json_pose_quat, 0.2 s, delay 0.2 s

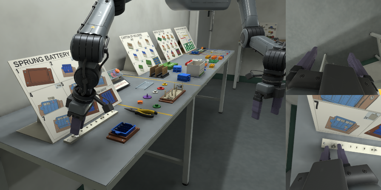R 328 -705 44, -28 -22 -93, -84 53 13, 25. L 494 -17 37, 0 0 -100, 0 -100 0, 94. Base. Camera 1026 -761 400, -86 37 -34, 40 92 -1
{"right": {"position": [0.328, -0.705, 0.044], "rotation": [0.180, 0.485, -0.856, 0.024], "gripper": 0.025}, "left": {"position": [0.494, -0.017, 0.037], "rotation": [0.000, -1.000, 0.000, 0.000], "gripper": 0.094}, "base": [0.000, 0.000, 0.000]}

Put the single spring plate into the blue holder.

{"right": {"position": [0.327, -0.706, 0.038], "rotation": [0.180, 0.499, -0.847, 0.028], "gripper": 0.012}, "left": {"position": [0.494, -0.018, 0.037]}}
